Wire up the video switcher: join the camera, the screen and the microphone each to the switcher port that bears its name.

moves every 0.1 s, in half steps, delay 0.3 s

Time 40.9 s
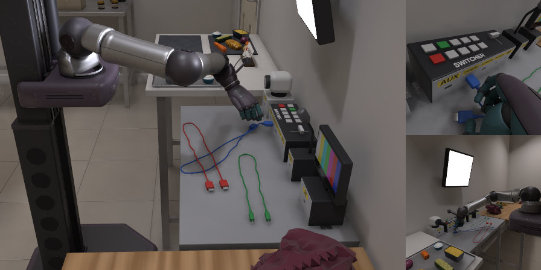C529 R543673599521597515559499419017t517525606i517569608m506544574r490540566l478539559e487600532

R504516507477482526500e515502548
R503520505478486521500
R504522501483492516500
R503524497486496511500
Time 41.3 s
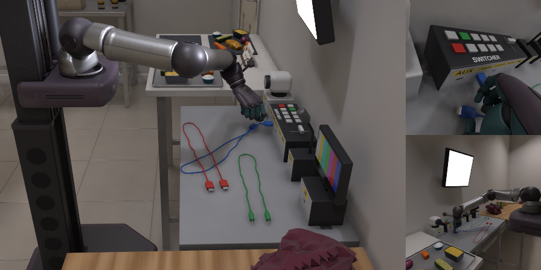C529 R544675601503600502571499429017t517525606i517569608m506544574r490540566l478539559e489597540

R503524495492500508500
R501522496495500505500
R499518496
R499512496
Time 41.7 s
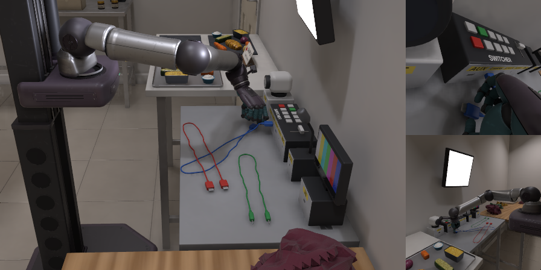C529 R544679601494599492574499433017t517525606i517569608m506544574r490540566l478539559e491599545

hold
R500502498
hold
hold
